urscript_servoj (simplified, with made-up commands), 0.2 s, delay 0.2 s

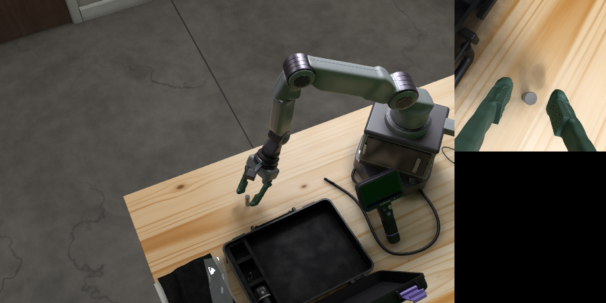R joints 59 60 117 144 29 4, 287 -358 53, 47 -23 -85, -45 -90 0, 40. Camera 1090 -36 1505, -52 -25 -82, -38 92 -4
servoj([1.0317, 1.0423, 2.0445, 2.5144, 0.5088, 0.0663])
rq_move(153)

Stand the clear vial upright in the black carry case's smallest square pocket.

servoj([1.0315, 1.0546, 2.0387, 2.5233, 0.5145, 0.0568])
rq_move(227)
